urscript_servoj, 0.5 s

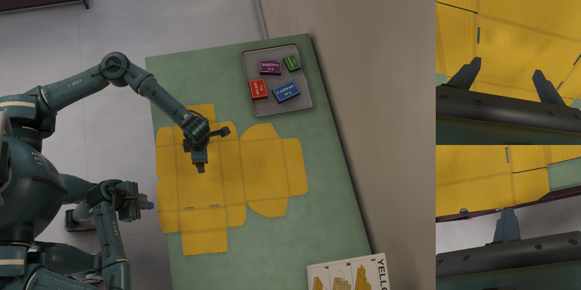R joints 97 24 -96 129 64 -89 101, 389 -34 846, 50 4 -87, 9 -100 0, 0. L joints 102 21 -100 69 102 -89 48, 559 112 868, 0 0 -100, 1 -100 0, 90. Torso joints 249. Base. Camera 603 -391 2215, 1 37 -93, 100 -7 -2
servoj([1.7016, 0.4185, -1.6773, 2.2466, 1.1159, -1.5492, 1.7654]) # right
rq_move(255) # right
servoj([1.7729, 0.3601, -1.7458, 1.2074, 1.7837, -1.5452, 0.8425]) # left
rq_move(45) # left
set_torso([0.249])
set_base([0.000, 0.000, 0.0000])

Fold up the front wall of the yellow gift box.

servoj([1.6348, 0.4097, -1.7897, 2.2268, 0.9824, -1.4852, 1.8006]) # right
rq_move(254) # right
servoj([1.6771, 0.3545, -1.7843, 1.2152, 1.7270, -1.4437, 0.8549]) # left
